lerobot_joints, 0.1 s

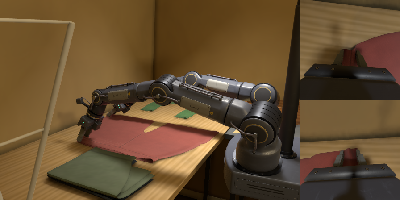R joints 10 82 3 22 -24 24 -1, 863 -298 18, 77 -4 -64, -5 -100 0, 38. L joints -10 81 -5 26 -21 49 10, 792 90 18, 47 -4 -88, -9 -100 0, 38. Torso joints 452. Base. Camera 50 1183 507, 35 -91 -23, -93 -37 3
{"right_j1.pos": 9.8, "right_j2.pos": 82.1, "right_j3.pos": 3.2, "right_j4.pos": 21.7, "right_j5.pos": -23.7, "right_j6.pos": 23.6, "right_j7.pos": -0.6, "right_grip.pos": 34, "left_j1.pos": -9.6, "left_j2.pos": 81.4, "left_j3.pos": -4.8, "left_j4.pos": 25.8, "left_j5.pos": -20.6, "left_j6.pos": 48.5, "left_j7.pos": 10.1, "left_grip.pos": 34, "t1.pos": 451.5, "forward.pos": 0.0, "left.pos": 0.0, "turn_left.pos": 0.0}

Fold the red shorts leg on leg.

{"right_j1.pos": 9.6, "right_j2.pos": 82.4, "right_j3.pos": 3.0, "right_j4.pos": 21.6, "right_j5.pos": -23.7, "right_j6.pos": 23.7, "right_j7.pos": -0.1, "right_grip.pos": 29, "left_j1.pos": -9.9, "left_j2.pos": 81.4, "left_j3.pos": -5.0, "left_j4.pos": 26.7, "left_j5.pos": -20.7, "left_j6.pos": 47.7, "left_j7.pos": 10.8, "left_grip.pos": 28, "t1.pos": 451.2, "forward.pos": 0.0, "left.pos": 0.0, "turn_left.pos": 0.0}
